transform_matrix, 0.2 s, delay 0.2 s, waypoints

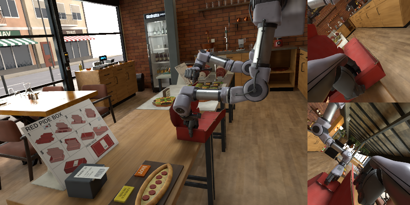R 466 -27 1055, 0 62 -79, 0 79 62, 0, tips 21 44 80, 20 45 124, 5 43 74, -11 40 66, -27 37 59. L 380 231 842, 7 -2 -100, -1 100 -2, 26, tips 14 -28 124, 22 -68 125, 5 -69 125, -12 -42 57, -28 -40 52. Base. Camera -37 1245 1339, 51 -81 -27, -86 -50 -11
right matrix: -1.000 -0.001 0.004 0.466 0.001 0.788 0.616 -0.027 -0.004 0.616 -0.788 1.055; gripper: 0.000; thumb: 0.021 0.044 0.080; index: 0.020 0.045 0.124; middle: 0.005 0.043 0.074; ring: -0.011 0.040 0.066; little: -0.027 0.037 0.059
left matrix: -0.997 -0.014 0.070 0.380 -0.016 1.000 -0.017 0.231 -0.070 -0.018 -0.997 0.842; gripper: 0.026; thumb: 0.014 -0.028 0.124; index: 0.022 -0.068 0.125; middle: 0.005 -0.069 0.125; ring: -0.012 -0.042 0.057; little: -0.028 -0.040 0.052
base: 0.000 0.000 0.000

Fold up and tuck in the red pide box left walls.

right matrix: -1.000 -0.007 -0.001 0.489 -0.006 0.788 0.616 -0.026 -0.004 0.616 -0.788 1.077; index: 0.020 0.048 0.124; middle: 0.005 0.044 0.074
left matrix: -0.997 -0.013 0.070 0.380 -0.014 1.000 -0.014 0.231 -0.070 -0.015 -0.997 0.840; gripper: 0.011; thumb: 0.018 -0.061 0.111; index: 0.021 -0.050 0.119; middle: 0.005 -0.051 0.117
